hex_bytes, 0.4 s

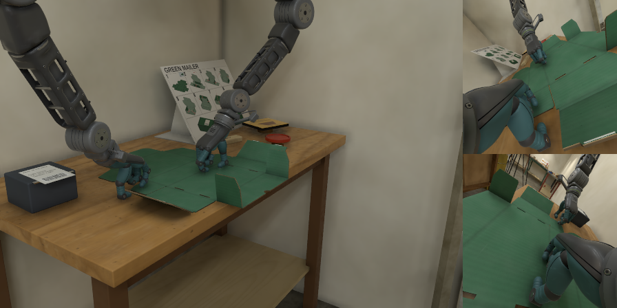R -49 421 1181, 1 100 0, -71 1 -70, 24, tips 16 19 106, 17 73 106, 6 44 74, -10 40 66. L -240 420 1006, 5 99 13, -43 14 -89, 24, tips 16 -20 106, 16 -75 108, 6 -44 74, -10 -40 66. Base. Camera 419, 0 30 96, 100 -1 0

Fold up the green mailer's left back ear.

8007F6814800800800B6D80C7F080180081780E80080080080080080087E73880E81480378EBD2800800800800800800800800800800800800800800800
